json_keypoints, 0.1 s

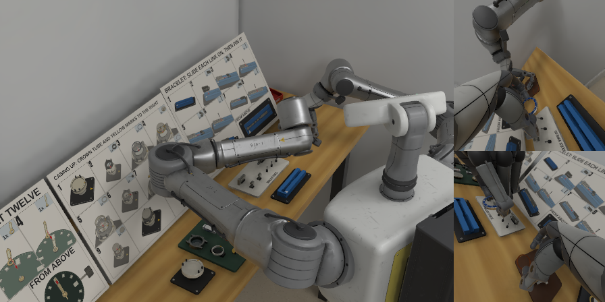R 606 -263 31, -10 9 -99, 62 78 1, 27, tips 15 21 122, 17 81 123, 7 47 80, -11 43 71. L 535 -165 90, 35 7 -93, -38 92 -7, 23, tips 15 -22 122, 18 -74 123, 7 -48 68, -11 -47 60. Base. Camera -513 848 1120, 65 -49 -59, -60 -80 0
{"right": {"points": [617.8, -274.1, 149.8, 591.7, -281.0, 30.6, 621.1, -244.3, 31.3], "thumb": [14.8, 20.6, 122.0], "index": [16.9, 80.7, 123.2], "middle": [6.6, 46.9, 80.0], "ring": [-10.6, 43.4, 71.1]}, "left": {"points": [493.6, -174.0, 201.7, 527.4, -145.6, 88.1, 543.6, -185.4, 91.1], "thumb": [15.0, -22.0, 122.5], "index": [18.0, -74.3, 123.2], "middle": [6.7, -48.3, 67.7], "ring": [-10.9, -47.1, 60.3]}, "base": [0.0, 0.0, 0.000]}

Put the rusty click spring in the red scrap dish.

{"right": {"points": [617.8, -274.1, 148.9, 591.4, -281.1, 29.7, 620.9, -244.3, 30.3], "thumb": [15.0, 20.3, 122.1], "index": [16.9, 80.8, 123.2], "middle": [6.6, 46.9, 79.9], "ring": [-10.6, 43.4, 71.2]}, "left": {"points": [509.0, -168.1, 203.5, 530.5, -149.7, 86.0, 543.1, -174.2, 87.8], "thumb": [14.0, -30.0, 120.5], "index": [19.3, -65.6, 120.4], "middle": [6.7, -48.3, 67.6], "ring": [-10.9, -47.2, 60.3]}, "base": [0.1, 0.1, 0.000]}
